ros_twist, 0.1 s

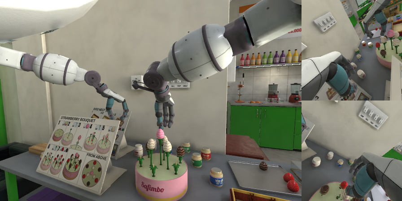R 674 -101 239, 1 1 -100, 99 -15 1, 44, tips 21 26 153, 33 90 155, 9 90 154. L 718 188 249, 0 0 -100, -71 70 0, 30, tips 21 -33 153, 34 -84 155, 9 -84 155. Base. Camera 34 -296 417, 92 37 -9, 37 -93 -2

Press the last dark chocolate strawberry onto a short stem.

right_twist: {linear: {x: 0.091, y: -0.214, z: -0.044}, angular: {x: 0.00, y: 0.01, z: -0.11}}
right_gripper: {position: 0.044}
right_thumb: {thumb_x: 0.000, thumb_y: 0.000, thumb_z: 0.000}
right_index: {index_x: 0.000, index_y: 0.000, index_z: 0.000}
right_middle: {middle_x: 0.000, middle_y: 0.000, middle_z: 0.000}
left_twist: {linear: {x: 0.000, y: 0.000, z: 0.000}, angular: {x: 0.00, y: 0.00, z: 0.00}}
left_gripper: {position: 0.031}
left_thumb: {thumb_x: 0.000, thumb_y: 0.000, thumb_z: 0.000}
left_index: {index_x: 0.000, index_y: 0.000, index_z: 0.000}
left_middle: {middle_x: 0.000, middle_y: 0.000, middle_z: 0.000}
cmd_vel: {linear: {x: 0.000, y: 0.000}, angular: {z: 0.00}}
